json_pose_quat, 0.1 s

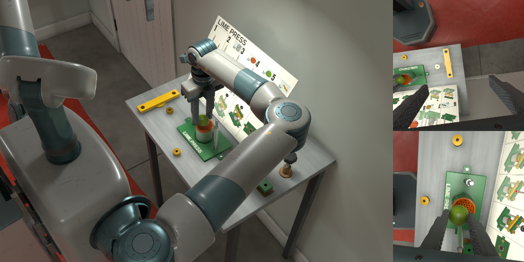R 528 147 118, -1 -1 -100, 99 -13 -1, 40. L 522 453 386, 0 0 -100, 9 100 0, 128. Base. Camera -43 -534 1078, 41 51 -76, 77 -63 -1
{"right": {"position": [0.528, 0.147, 0.118], "rotation": [0.000, -0.750, -0.661, 0.008], "gripper": 0.040}, "left": {"position": [0.522, 0.453, 0.386], "rotation": [0.001, 0.047, 0.999, 0.001], "gripper": 0.128}, "base": [0.000, 0.000, 0.000]}

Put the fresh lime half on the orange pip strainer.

{"right": {"position": [0.540, 0.150, 0.106], "rotation": [-0.002, -0.750, -0.661, 0.002], "gripper": 0.035}, "base": [0.000, 0.000, 0.001]}
